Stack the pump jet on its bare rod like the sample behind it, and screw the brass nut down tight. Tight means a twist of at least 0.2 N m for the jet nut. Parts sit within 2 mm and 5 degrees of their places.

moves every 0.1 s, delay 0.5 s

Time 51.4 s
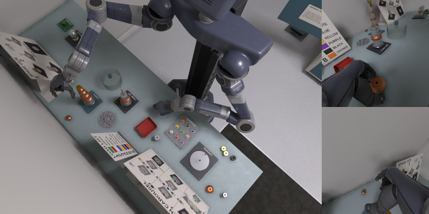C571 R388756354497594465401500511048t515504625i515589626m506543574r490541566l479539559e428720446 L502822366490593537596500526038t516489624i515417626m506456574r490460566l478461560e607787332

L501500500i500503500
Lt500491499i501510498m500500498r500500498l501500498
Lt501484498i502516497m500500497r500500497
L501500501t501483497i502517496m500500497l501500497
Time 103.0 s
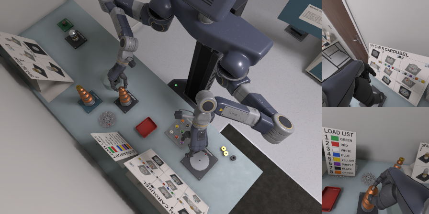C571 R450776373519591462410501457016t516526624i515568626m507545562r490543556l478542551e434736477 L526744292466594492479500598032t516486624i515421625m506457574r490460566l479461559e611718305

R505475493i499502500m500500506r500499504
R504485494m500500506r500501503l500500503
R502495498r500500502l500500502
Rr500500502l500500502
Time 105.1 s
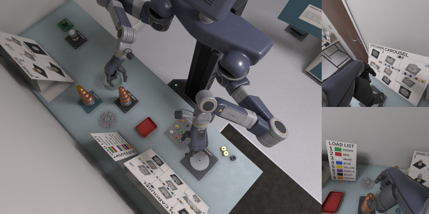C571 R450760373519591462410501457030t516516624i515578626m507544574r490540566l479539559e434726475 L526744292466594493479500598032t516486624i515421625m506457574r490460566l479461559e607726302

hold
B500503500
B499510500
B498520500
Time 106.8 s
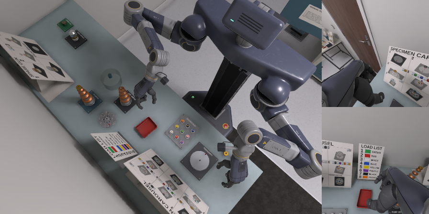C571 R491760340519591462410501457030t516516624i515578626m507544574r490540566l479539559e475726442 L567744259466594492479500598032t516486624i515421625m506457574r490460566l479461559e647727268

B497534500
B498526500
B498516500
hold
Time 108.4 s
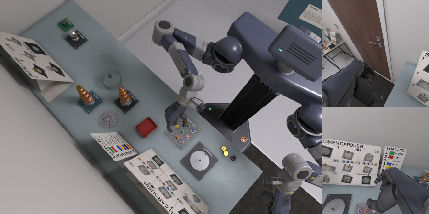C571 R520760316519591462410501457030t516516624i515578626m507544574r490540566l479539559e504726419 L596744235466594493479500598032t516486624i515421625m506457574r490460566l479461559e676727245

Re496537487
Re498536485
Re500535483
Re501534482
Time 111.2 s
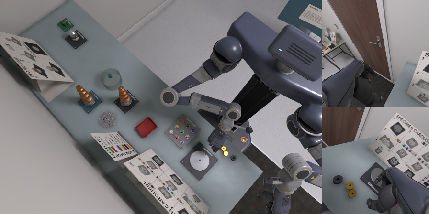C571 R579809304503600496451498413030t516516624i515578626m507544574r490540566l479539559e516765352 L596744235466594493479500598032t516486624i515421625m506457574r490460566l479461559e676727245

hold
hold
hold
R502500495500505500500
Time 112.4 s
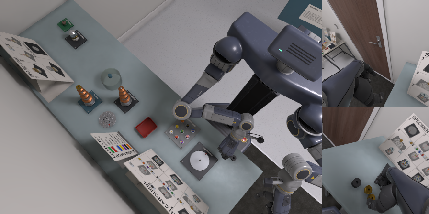C571 R588815297500600501446501416030t516516624i515578626m507544574r490540566l479539559e527770342 L596744235466594493479500598032t516486624i515421625m506457574r490460566l479461559e676727245

R500506501t499504500i500495500
R500513501t499505500i500494500e499501502
R500513502
R500509502t500504500i500494500
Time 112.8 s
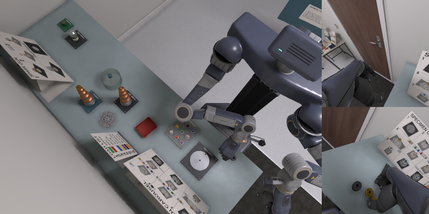C571 R589815296500600500443500418030t516516624i515578626m507544574r490540566l479539559e529770341 L596744235466594493479500598032t516486624i515421625m506457574r490460566l479461559e676727245

R500505501t500504500i500494500
R500502501i500494500
R500501502t500504500i500494500
Rt500504500i500494500
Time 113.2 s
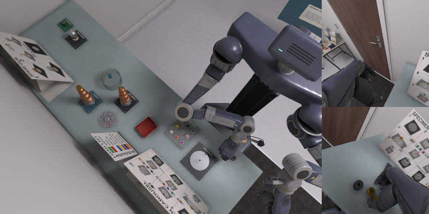C571 R589819296500600500444500417024t515520624i515573626m507544574r490540566l479539559e529771342 L596744235466594493479500598032t516486624i515421625m506457574r490460566l479461559e676727245

R500501501t500504500i500494500
Rt500504500i501493500
Rt500505499i501493498
Rt502518495i503481493m500500498r500500498l500500498
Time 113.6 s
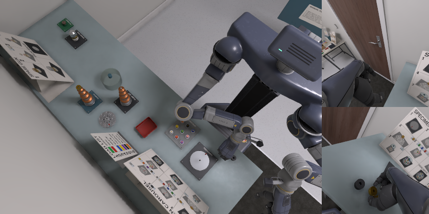C571 R589821296500600500444500417017t515523624i515567626m507544574r490540566l479539559e529772342 L596744235466594493479500598032t516486624i515421625m506457574r490460566l479461559e676727245

Rt503530489i505471486m500500497r500500497
Rt504534486i506469484l501500497
Rt504535486i506468484m500500497r500500497
Rm500500497r500500497l501501498e498488492
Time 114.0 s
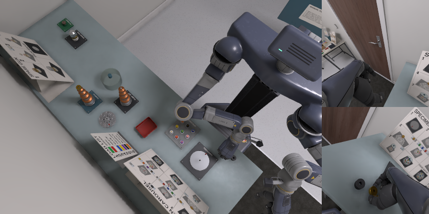C571 R589821296500600500444500417012t515525625i515562626m507544574r490540566l479539559e529772342 L596744235466594493479500598032t516486624i515421625m506457574r490460566l479461559e676727245

Rm500500497l501501498e496477485
Rt505534486m500500497r500500497l500500498e497473483
Rm500500497l500500498e498473484
Re500479488
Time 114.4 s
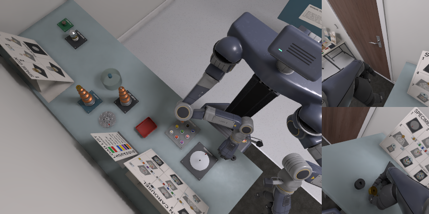C571 R589821296500600500444500417010t515527624i517561625m507544571r490540563l479539556e529772342 L596744235466594493479500598032t516486624i515421625m506457574r490460566l479461559e676727245

Rm500500497r500501497l500501498
hold
hold
R499488502m500501498r499501499l500501499
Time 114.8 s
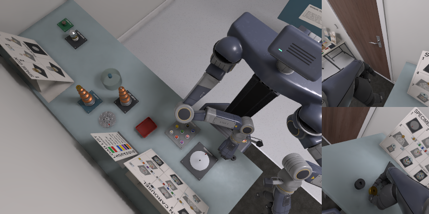C571 R589821296500600500444500417010t515527624i516561625m507544567r490540560l479540554e528761335 L596744235466594493479500598032t516486624i515421625m506457574r490460566l479461559e676727245

R496475504e493488500
R487468509500497500500e482480506
R476464514500493500500r500501499e470476518
R469463517500491500500e462473529
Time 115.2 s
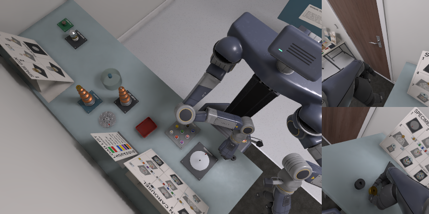C571 R589821296500600500444500417010t515527624i516561625m507544564r490541557l479541552e528759334 L596744235466594493479500598032t516486624i515421625m506457574r490460566l479461559e676727245

R466464519500491500500e461473538
R465466521500490500500e462472548
R464469522500490500500e462471560
R462472523500490500500e467472573
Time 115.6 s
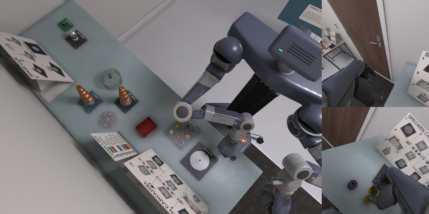C571 R583808299500600500448500415010t515527624i516561625m507545563r490542556l478542551e520751338 L596744235466594493479500598032t516486624i515421625m506457574r490460566l479461559e676727245

R460475523500490500500e476476584
R458478524500490500500e487480593
R456481525500491500500e501483597 Le498500500
R455485525500492500500e514487594
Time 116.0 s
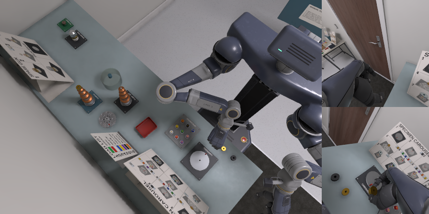C571 R567793308500600500461500408010t515527624i516561625m507545563r490542556l478542551e503738359 L596744235466594493479500598032t516486624i515421625m506457574r490460566l479461559e676727245

R455487526500492500500t506534486r500501500
R454488525500491500500
R454490525500491500500
R454491526500491500500
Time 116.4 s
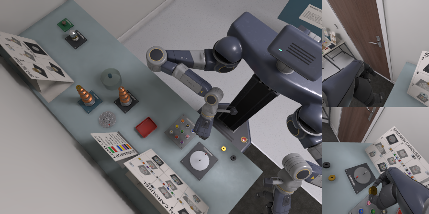C571 R548783318500600500476500403010t515527624i516561625m507545563r490542556l478542551e498729399 L596744235466594493479500598032t516486624i515421625m506457574r490460566l479461559e676727245

R454491526500490500500
R455490526500490500500
R456491526500490500500e511512510
R455491525500490501500e506507506
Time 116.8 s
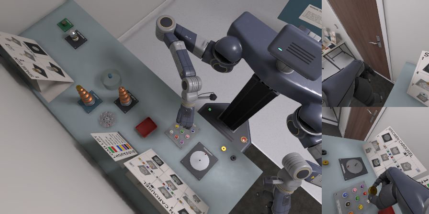C571 R528778329500600500488500401010t517527624i516561625m507545563r490543556l478542551e510727431 L596744235466594493479500598032t516486624i515421625m506457574r490460566l479461559e676727245

R455491525501490501500e500506500
R456491525501490501500e496504496
R456491525500491500500t502534486e493501493
R455490525500491500500e490498490
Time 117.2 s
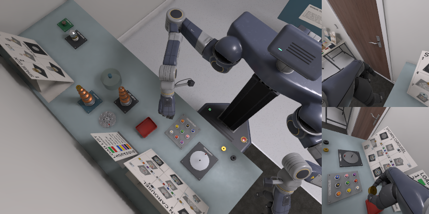C571 R507774341501600500503500400010t518527624i516561625m507545563r490543556l478542551e519733442 L596744235466594493479500598032t516486624i515421625m506457574r490460566l479461559e676727245

R455490525501491501500e487496486
R455490525501492501500e486494484
R455492525501494501500e485491482
R457493525501494501500e482488478
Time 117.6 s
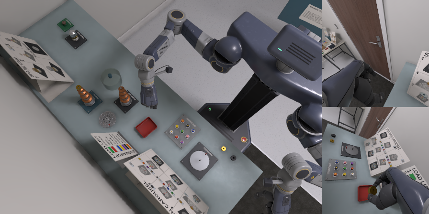C571 R487770352501600500517499401010t518527624i516561625m507545563r490543556l478542551e519735441 L596744235466594492479500598032t516486624i515421625m506457574r490460566l479461559e676727245

R459493523500492501500e480489473
R467497518500491501500t501534486e482491471
R477501513501491501500e484490473
R489501507501494501500e491495483
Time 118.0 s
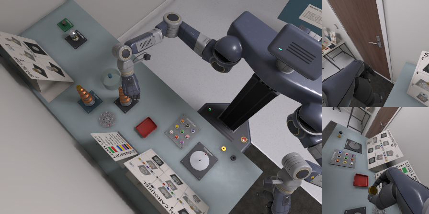C571 R466766363500600500529500404010t518527624i516561625m507545563r490543556l478542551e513733434 L596744235466594492479500598032t516486624i515421625m506457574r490460566l479461559e676727245

hold
R502499501
R502499501501500500500
hold
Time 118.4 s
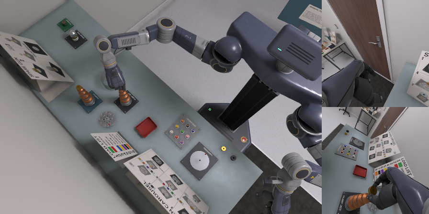C571 R451765371500600499541499409010t517527624i516561625m507545563r490543556l478542551e505729423 L596744235466594492479500598032t516486624i515421625m506457574r490460566l479461559e676727245

hold
hold
hold
R502498500
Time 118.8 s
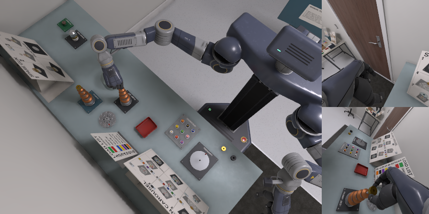C571 R451765372500600500543500410010t516527624i516561625m507545563r490543556l478542551e505728421 L596744236466594492479500598032t516486624i515421625m506457574r490460566l479461559e676727245

hold
hold
hold
R501504500
R501508500
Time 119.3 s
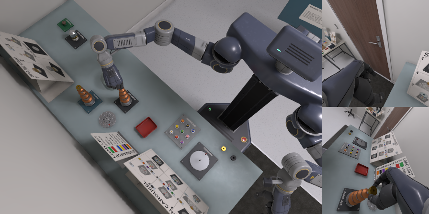C571 R450766372500600500543500410010t516527624i516561625m507545563r490543556l478542551e505728421 L596744235466594492479500598032t516486624i515421625m506457574r490460566l479461559e676727245

R501509500
R502508500
R502508500
R501507500
R501504501
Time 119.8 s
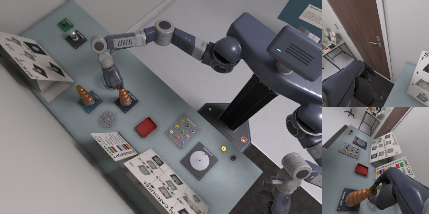C571 R450767371500600500543500410010t516527624i516561625m507545563r490543556l478542551e505730421 L596744235466594492479500598032t516486624i515421625m506457574r490460566l479461559e676727245

hold
hold
hold
hold
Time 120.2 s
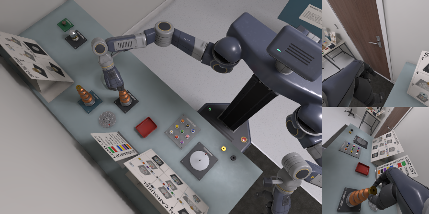C571 R450771371500600500543500410010t516527624i516561625m507545563r490543556l478542551e505732422 L596744235466594492479500598032t516486624i515421625m506457574r490460566l479461559e676727245

R501499501500521500500t501518495i502483494e512503521
R501499502500541500500t500499500i500499500
R502499503499548501500i500501500e530505543
R501499502500549501500
R501499501500548500500e525489528
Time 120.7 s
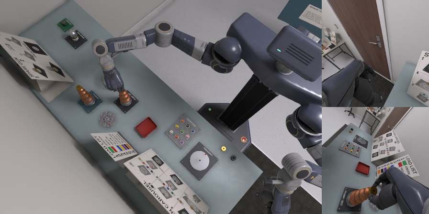C571 R450772371500600500543500410010t516528624i516561626m507545563r490543556l478542551e505732422 L596744235466594492479500598032t516486624i515421625m506457574r490460566l479461559e676727245

R500500501499546500500
R500500501499544500500i500496499
R501499501500541501500t500501500m499498512r500497510l501497508e510468506
R501499501500539501500t500507499i501490498m499498511r500497509
